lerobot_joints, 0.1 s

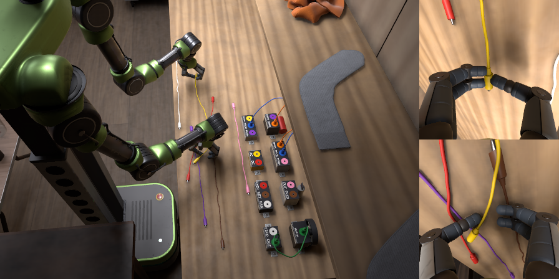R joints -33 14 71 25 -108 54, 430 37 3, 10 -8 -99, 95 -29 12, 23, tips 0 -21 129, 12 19 131, -12 19 131. L joints 38 4 91 -17 -103 -59, 425 483 46, 36 -7 -93, -88 31 -37, 4, tips 0 10 125, 12 -11 130, -12 -11 130. Torso joints 752. Base. Camera 373 -755 1284, 5 57 -82, 100 -10 0
{"right_j1.pos": -32.9, "right_j2.pos": 14.4, "right_j3.pos": 70.7, "right_j4.pos": 24.6, "right_j5.pos": -107.9, "right_j6.pos": 54.2, "right_grip.pos": 18, "right_thumb_x.pos": 0.0, "right_thumb_y.pos": -21.0, "right_thumb_z.pos": 129.3, "right_index_x.pos": 11.5, "right_index_y.pos": 19.4, "right_index_z.pos": 130.7, "right_middle_x.pos": -11.5, "right_middle_y.pos": 19.4, "right_middle_z.pos": 130.6, "left_j1.pos": 38.1, "left_j2.pos": 4.4, "left_j3.pos": 91.3, "left_j4.pos": -17.5, "left_j5.pos": -103.0, "left_j6.pos": -58.6, "left_grip.pos": 3, "left_thumb_x.pos": 0.0, "left_thumb_y.pos": 10.3, "left_thumb_z.pos": 124.6, "left_index_x.pos": 11.5, "left_index_y.pos": -10.7, "left_index_z.pos": 129.5, "left_middle_x.pos": -11.5, "left_middle_y.pos": -11.1, "left_middle_z.pos": 130.0, "t1.pos": 752.2, "forward.pos": 0.0, "left.pos": 0.0, "turn_left.pos": 0.0}

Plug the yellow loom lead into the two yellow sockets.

{"right_j1.pos": -32.9, "right_j2.pos": 14.4, "right_j3.pos": 70.6, "right_j4.pos": 24.6, "right_j5.pos": -107.7, "right_j6.pos": 54.1, "right_grip.pos": 19, "right_thumb_x.pos": 0.0, "right_thumb_y.pos": -21.2, "right_thumb_z.pos": 129.4, "right_index_x.pos": 11.5, "right_index_y.pos": 19.6, "right_index_z.pos": 130.7, "right_middle_x.pos": -11.5, "right_middle_y.pos": 19.6, "right_middle_z.pos": 130.6, "left_j1.pos": 39.8, "left_j2.pos": 8.9, "left_j3.pos": 85.1, "left_j4.pos": -17.6, "left_j5.pos": -100.8, "left_j6.pos": -59.7, "left_grip.pos": 0, "left_thumb_x.pos": 0.0, "left_thumb_y.pos": -10.1, "left_thumb_z.pos": 107.7, "left_index_x.pos": 11.5, "left_index_y.pos": 9.5, "left_index_z.pos": 116.2, "left_middle_x.pos": -11.5, "left_middle_y.pos": 10.3, "left_middle_z.pos": 115.6, "t1.pos": 752.2, "forward.pos": 0.0, "left.pos": -0.2, "turn_left.pos": 0.0}
